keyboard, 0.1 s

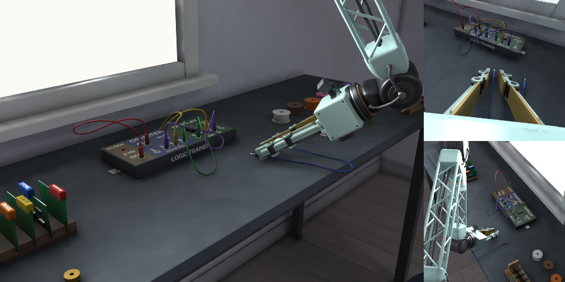R 138 439 1038, -76 57 30, 37 0 93, 27. Camera 466, 0 37 93, 100 1 0

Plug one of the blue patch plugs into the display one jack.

> f1 x27
